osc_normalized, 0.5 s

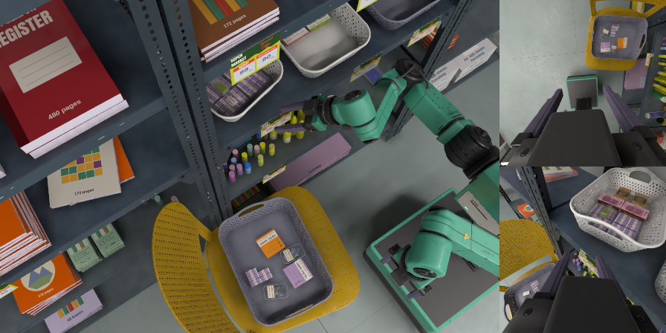R 427 -528 1016, 50 -58 -64, -75 -66 0, 50. L 455 -43 1067, 0 0 -100, 0 -100 0, 80. Camera 802 -51 2200, -18 -32 -93, -83 55 -3

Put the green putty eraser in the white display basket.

done
